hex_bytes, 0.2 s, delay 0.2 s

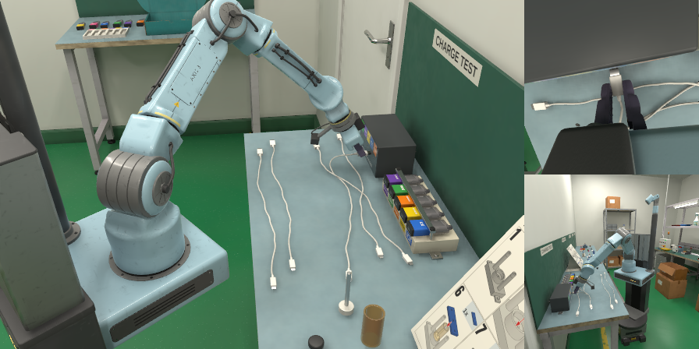R 242 670 1161, 50 86 4, 8 0 -100, 15. Base. Camera 1525, -2 54 84, 100 3 0

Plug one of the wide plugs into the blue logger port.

84B803830800800800FFF801801803
